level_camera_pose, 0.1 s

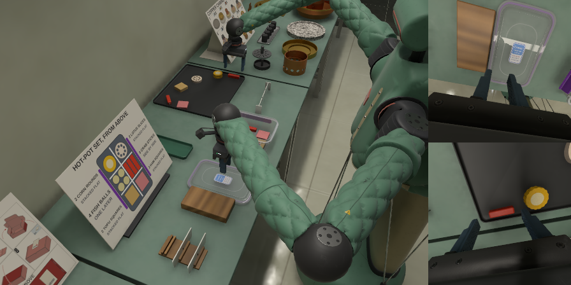R 97 970 1652, 0 100 0, -93 0 37, 80. L 35 901 885, 0 100 0, 39 0 92, 31. Base. Camera 1863, 0 67 74, 100 0 0
R524742663500600500407500537080 L509725471500600500539500592031 B500500500

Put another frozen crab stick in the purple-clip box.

R524744665500600500407500537080 L509725471500600501539499592031
